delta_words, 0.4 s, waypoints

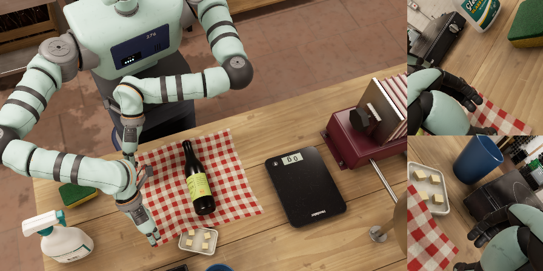R -170 1012 284, 0 100 0, 50 0 -87, 31, tips 12 18 104, 18 62 105, 4 61 105. L -234 1013 503, 0 100 0, 4 0 100, 32, tips 12 -17 104, 18 -62 105, 4 -62 105. Base. Camera 1073, -3 87 49, 100 3 0

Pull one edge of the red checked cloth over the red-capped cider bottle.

R right 2 down 50 away 1 cw 1 tipright 1 close 1t500500500i500500500m500500500 L down 50 tipaway 0 close 1t500500500i500500500m500500500 B500500500
